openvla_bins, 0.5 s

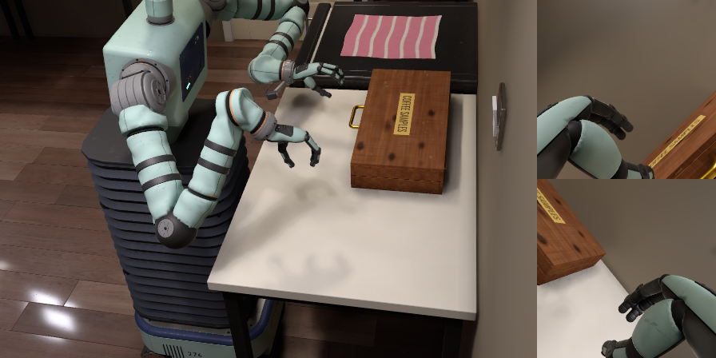R 74 -40 1471, 28 75 60, 96 -17 -23, 35, tips 12 16 104, 18 63 105, 3 63 105. L 176 -245 1776, 80 56 19, -54 54 65, 43, tips 12 -11 105, 18 -67 105, 3 -67 105. Base. Camera 1087, -10 -77 -62

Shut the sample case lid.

128 128 128 128 128 128 110 128 128 128 128 128 128 128 128 128 126 119 122 129 128 130 164 128 132 128 128 124 128 128 124 128 128 128 128
